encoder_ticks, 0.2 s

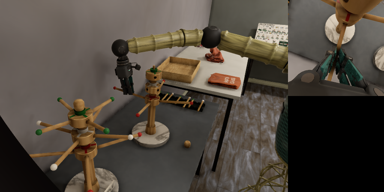R joints 100 5 75 55 -69 -92 -143, 896 93 259, -16 -4 -99, -18 98 -1, 10. Torso joints 619. Camera 330 903 756, 44 -76 -47, -86 -51 2
3181,2102,2904,2670,1267,1000,425,10,619

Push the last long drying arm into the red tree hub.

3184,2114,2904,2697,1269,1005,440,0,619
